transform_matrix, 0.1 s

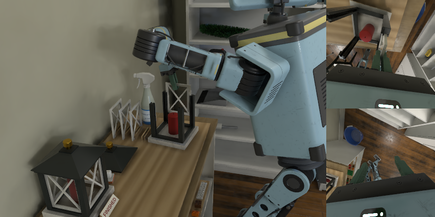R 301 -503 338, 0 0 -100, -50 -87 0, 77. L 450 126 229, -24 -7 -97, 30 -95 0, 5. Base. Camera -410 1116 783, 62 -65 -45, -74 -67 -5
right matrix: 0.867 -0.499 0.004 0.301 -0.499 -0.867 -0.003 -0.503 0.005 0.001 -1.000 0.338; gripper: 0.077
left matrix: 0.923 0.299 -0.243 0.450 0.290 -0.954 -0.074 0.126 -0.254 -0.002 -0.967 0.229; gripper: 0.005
base: 0.000 0.000 0.000

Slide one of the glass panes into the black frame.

right matrix: 0.867 -0.499 0.004 0.301 -0.499 -0.867 -0.003 -0.503 0.005 0.001 -1.000 0.339
left matrix: 0.922 0.299 -0.245 0.450 0.289 -0.954 -0.076 0.126 -0.256 -0.001 -0.967 0.195; gripper: 0.000
